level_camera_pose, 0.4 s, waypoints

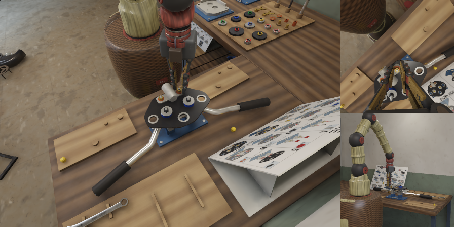R 2 431 419, 0 100 0, 98 0 -21, 18. Camera 1422, -6 82 57, 100 7 0
R500608355500600500598500479018

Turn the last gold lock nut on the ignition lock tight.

R500608355500600500598500478008
